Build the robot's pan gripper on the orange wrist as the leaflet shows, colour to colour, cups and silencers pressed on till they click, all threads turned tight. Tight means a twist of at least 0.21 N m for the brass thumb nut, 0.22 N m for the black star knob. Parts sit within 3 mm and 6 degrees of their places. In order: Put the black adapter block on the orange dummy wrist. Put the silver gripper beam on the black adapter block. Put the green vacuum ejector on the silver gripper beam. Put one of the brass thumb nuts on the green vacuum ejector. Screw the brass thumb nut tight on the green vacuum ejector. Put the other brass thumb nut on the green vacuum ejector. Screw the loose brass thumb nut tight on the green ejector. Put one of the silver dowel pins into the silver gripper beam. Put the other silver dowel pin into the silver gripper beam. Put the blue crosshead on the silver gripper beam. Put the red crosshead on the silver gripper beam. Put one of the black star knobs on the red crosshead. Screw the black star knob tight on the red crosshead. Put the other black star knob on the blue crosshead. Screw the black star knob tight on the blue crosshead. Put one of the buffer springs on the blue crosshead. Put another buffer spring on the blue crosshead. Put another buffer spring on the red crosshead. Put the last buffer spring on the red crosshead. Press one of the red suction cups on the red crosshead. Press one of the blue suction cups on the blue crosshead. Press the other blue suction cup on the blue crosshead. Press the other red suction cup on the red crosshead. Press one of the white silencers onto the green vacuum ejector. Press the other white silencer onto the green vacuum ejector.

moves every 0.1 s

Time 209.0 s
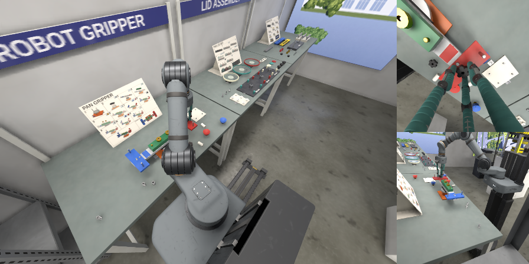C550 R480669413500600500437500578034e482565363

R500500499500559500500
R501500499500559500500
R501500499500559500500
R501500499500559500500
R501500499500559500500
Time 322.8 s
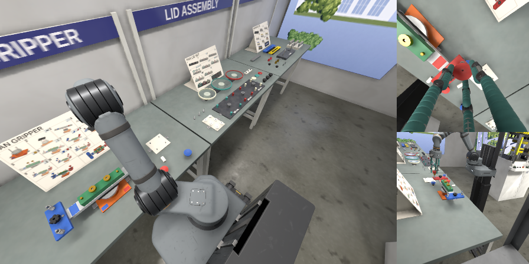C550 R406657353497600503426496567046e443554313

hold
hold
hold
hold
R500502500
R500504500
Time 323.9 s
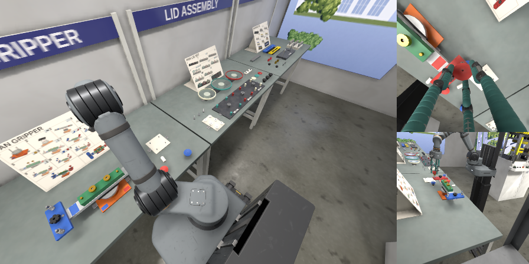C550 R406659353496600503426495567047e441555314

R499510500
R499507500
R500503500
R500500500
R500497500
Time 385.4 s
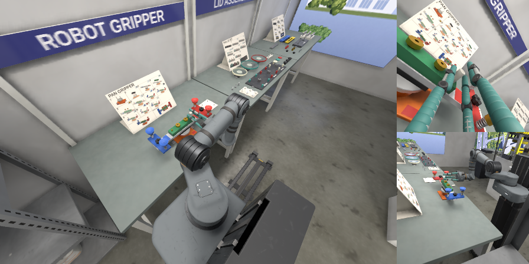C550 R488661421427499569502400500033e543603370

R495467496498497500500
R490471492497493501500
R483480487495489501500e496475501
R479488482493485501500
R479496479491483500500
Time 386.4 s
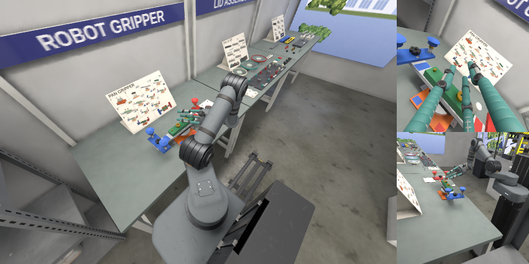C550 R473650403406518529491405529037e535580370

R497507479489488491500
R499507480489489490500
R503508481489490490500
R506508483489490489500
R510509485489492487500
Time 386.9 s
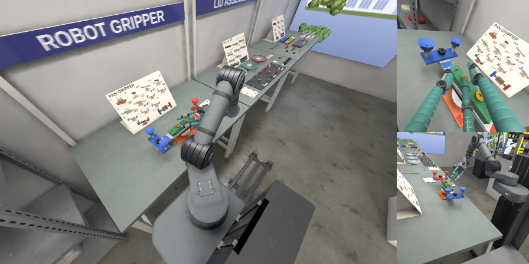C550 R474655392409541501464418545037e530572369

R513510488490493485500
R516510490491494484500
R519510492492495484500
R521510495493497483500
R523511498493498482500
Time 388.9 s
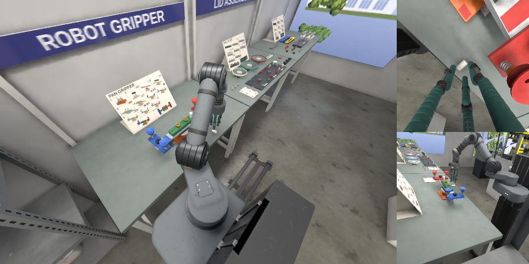C550 R528683412500600499425501566037e514570370

R501515500
R499507499
hold
hold
hold
hold
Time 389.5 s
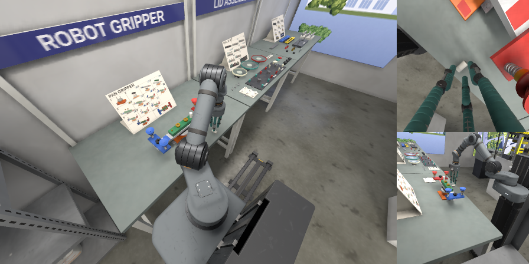C550 R528685413500600500426500567037e514572372

R501509500500498500500
R502517500
R501520501500499500500
R501517501
R500515500
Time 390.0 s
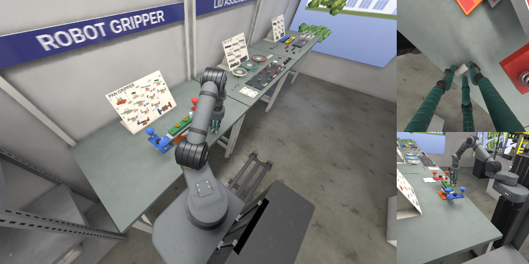C550 R528694413500600499424500565037e516577375

R500513500
R500508500
hold
hold
R500500500500500500476
hold
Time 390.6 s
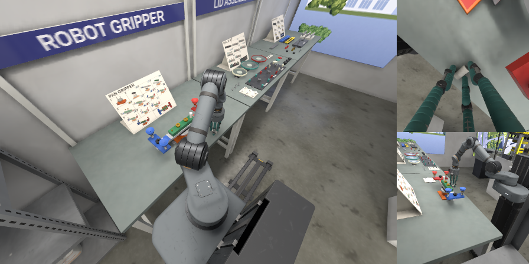C550 R528697413500600500424500565037e516579376

hold
hold
hold
hold
hold
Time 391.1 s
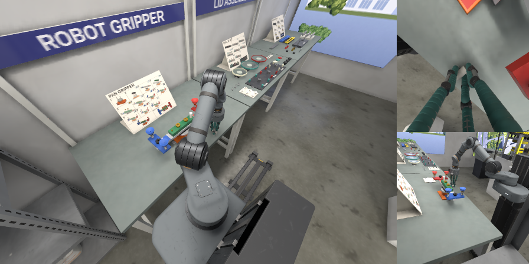C550 R528697413500600500424500565024e516579376

hold
hold
hold
R500485500
R499470499
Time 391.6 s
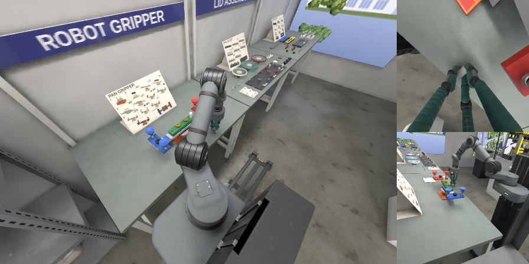C550 R528692413500600500424500565023e516577375

R493464492498499504500
R486466484495498508500
R479472478492498513500
R474479474490498516500
R470482475492497518500
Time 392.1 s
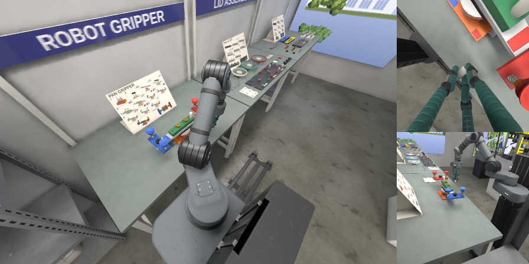C550 R518677403481598489423492563023e517567368

R468483479495497519500
R468483484497498520500
R468483488498499521500
R469484493499499521500
R470484497501500520500
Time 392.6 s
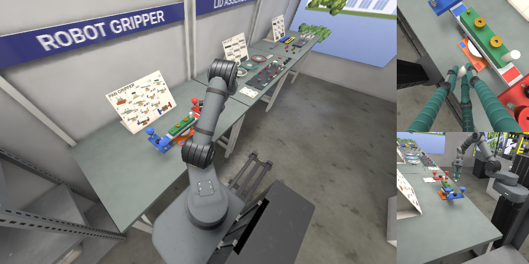C550 R501667396449584485428467561023e522565367

R472485502504501519500
R474485506506502519500
R478484509507502519500
R481484512508503518500
R483485515509504517500
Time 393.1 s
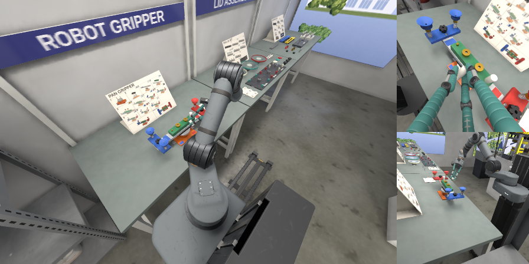C550 R488659400423564497447438557023e527567367

R486485518511505516500
R491485521512506514500
R494485522512507513500
R497486523513508512500
R500488524513509511500
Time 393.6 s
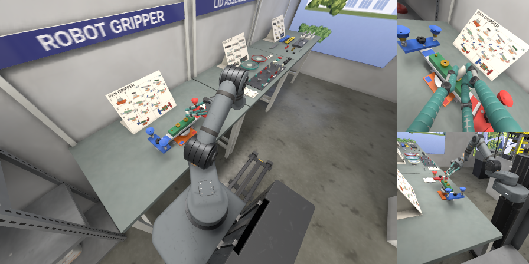C550 R485651412411541520471416545023e533572369

R503490525513509510500
R506492526514510509500
R511495526514511508500
R514497526514512507500
R519498526514512506500
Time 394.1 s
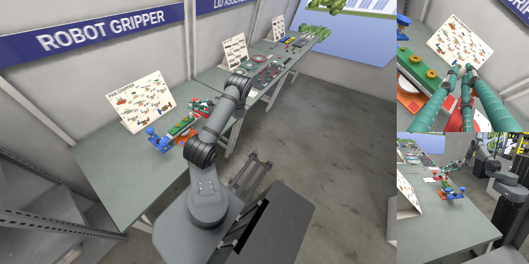C550 R490648427413519545492403525023e539581371

R522499526513513504500
R524500524513513503500
R523501521512513502500
R521502518510513501500
R517502514509511501500
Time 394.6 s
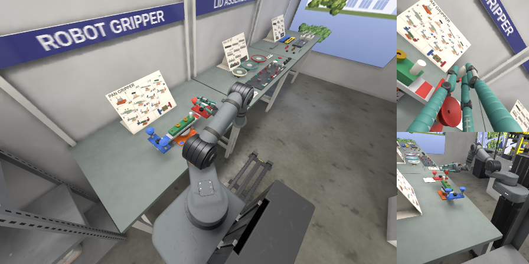C550 R502648438425502566500400503023e544591372

R510501508505506501500
R504500503502502500500
hold
hold
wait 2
B500503500
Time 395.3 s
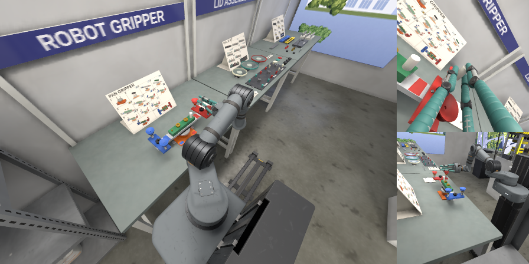C550 R504648440428500569500400500023e545593372

B499512500
B499525500
B499539499
B499550499
R498499498500501500500 B499557500
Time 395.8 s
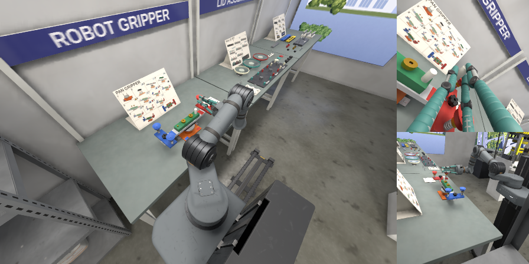C550 R504648440427500569500400500023e545593372

B498560500
B498561499
B498559499
B498553499
B499544499
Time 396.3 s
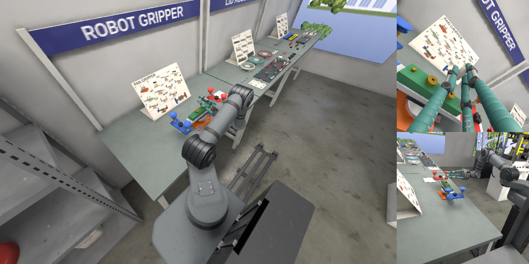C550 R504648440428500569500400500023e543593370

B499533500
B499520500
R502500501500499500500 B500507500
hold
hold
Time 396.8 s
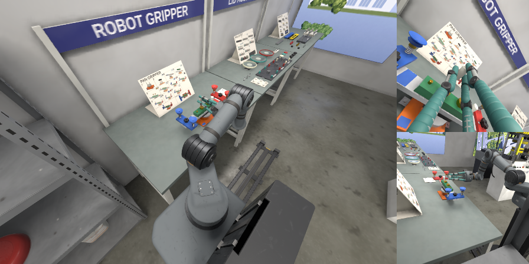C550 R504648440428500569500400500023e545593372

hold
hold
R499500500
hold
hold
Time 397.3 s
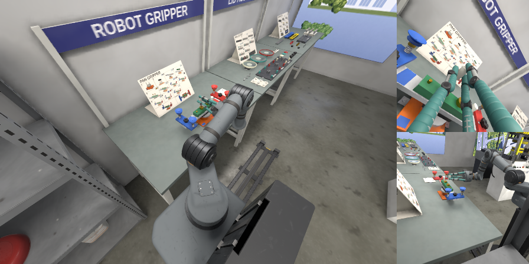C550 R504648440428500569500400500023e545593372

hold
R500508501
R500517502
R500519502
R500516501
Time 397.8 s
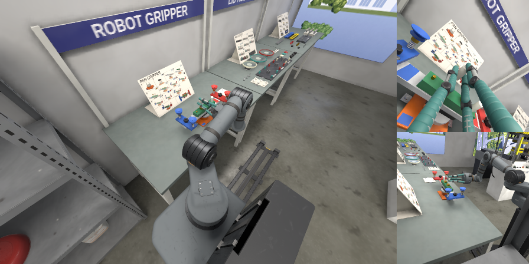C550 R504654440427500569500400500023e546599373

R499512500
R499508500
R500504501
hold
hold
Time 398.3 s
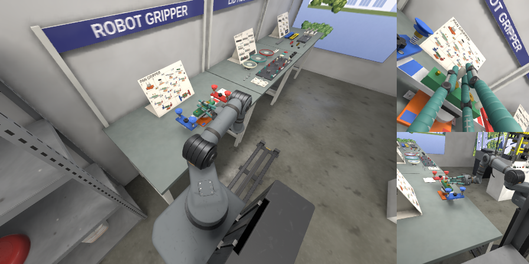C550 R504658441427500569500400500023e546602374

hold
hold
R500500500500499500500
hold
hold
hold
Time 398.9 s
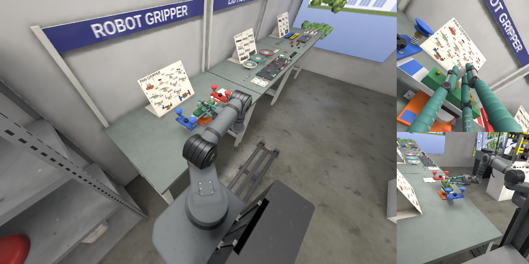C550 R504658441427500568500400500023e546602374

R492502489
R485504479
R485505479500500501500
R489507485
R496508494
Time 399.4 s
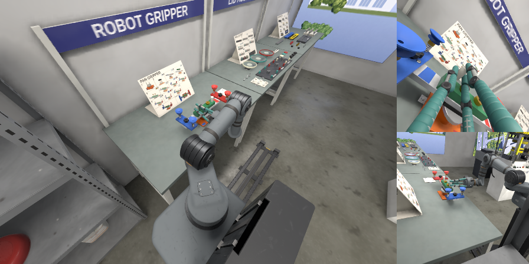C550 R498660433427500569500400500023e546602373

R499507499
R500507500
R500506499
R500503500
hold
